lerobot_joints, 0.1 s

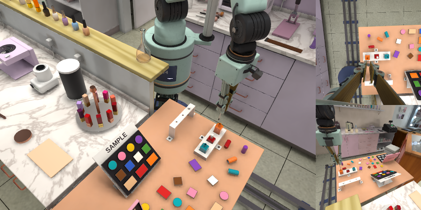R joints -28 25 124 -2 32 -22, 557 273 179, 0 -2 -100, 77 -63 1, 10. Torso joints 149. Base. Camera 1231 106 854, -68 -9 -72, -15 99 1
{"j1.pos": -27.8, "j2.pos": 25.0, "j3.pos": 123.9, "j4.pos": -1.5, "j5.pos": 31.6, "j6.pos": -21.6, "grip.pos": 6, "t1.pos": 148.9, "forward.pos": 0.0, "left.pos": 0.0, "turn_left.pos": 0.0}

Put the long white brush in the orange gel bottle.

{"j1.pos": -28.0, "j2.pos": 26.2, "j3.pos": 124.4, "j4.pos": 0.3, "j5.pos": 29.3, "j6.pos": -22.9, "grip.pos": 5, "t1.pos": 148.9, "forward.pos": 0.0, "left.pos": 0.0, "turn_left.pos": 0.0}
